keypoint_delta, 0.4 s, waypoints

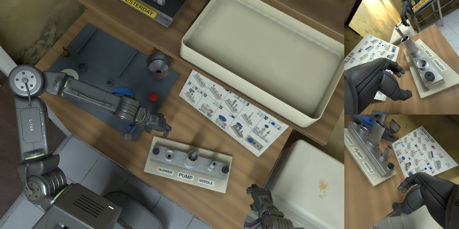R 333 1124 87, 0 100 0, -4 0 100, 33, tips 13 17 104, 20 62 105, 5 62 105, -8 34 55, -18 32 50. L -2 1101 322, 1 100 -2, -100 1 7, 43, tips 12 -12 105, 20 -67 106, 5 -67 106, -8 -34 55, -18 -33 50. Base. Camera 1251, 5 94 33, 100 -5 0

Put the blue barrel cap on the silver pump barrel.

R499499500501501496502501505t501500500i500500500m500499499r500500500l500500500 L442545536492499530501500477t501506500i500493500m500494500r500500500l500500500 B500500500
